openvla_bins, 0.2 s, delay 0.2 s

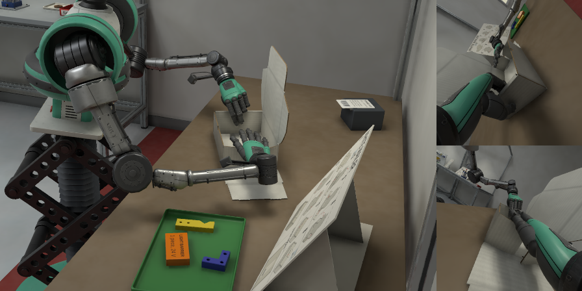R 69 56 1558, -22 46 86, 4 -88 48, 29, tips 56 104 74, 27 143 97, 5 153 102, -18 145 98, -40 123 86. L 62 -78 1758, 34 91 25, -13 -22 97, 7, tips 14 -34 124, 21 -55 122, 5 -57 122, -10 -42 65, -21 -39 60. Base. Camera 748, 4 -90 -44

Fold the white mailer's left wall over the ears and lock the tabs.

130 122 120 125 140 122 79 128 128 128 128 128 128 128 128 128 128 128 128 128 128 128 128 128 128 128 128 128 0 128 128 128 128 128 128 128 128 128 128 128 128 128 128 128 128 128 128
